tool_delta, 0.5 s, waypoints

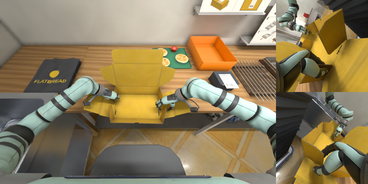R 142 541 260, -1 100 -7, -99 0 14, 37, tips 13 15 104, 18 62 105, 4 67 105. L -141 571 338, 3 96 28, -100 0 9, 0, tips 13 -33 104, 17 -42 105, 5 -43 105. Base. Head 0 52. Camera 1425, 0 83 56, 100 0 0

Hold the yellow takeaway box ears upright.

R500500500500500500485t500507500i500491500m500491500 L501500503500501500500t508474486i499517492m499508496
